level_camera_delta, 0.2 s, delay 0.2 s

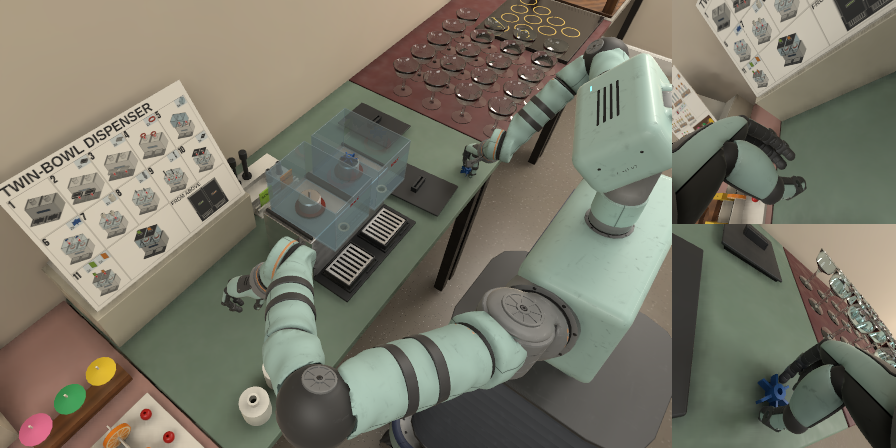R 397 994 998, 0 100 0, -19 0 98, 20, tips 13 17 104, 12 63 105, 6 37 62. L -165 824 452, 0 100 0, 100 0 -9, 20, tips 13 -23 104, 18 -56 106, 3 -55 105. Base. Camera 1807, 1 78 62, 100 -1 0

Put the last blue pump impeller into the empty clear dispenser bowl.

R499501500500500500493t500505500i500494500m500500500 L500500500500500500501t500500500i500500499m500500500 B500500500
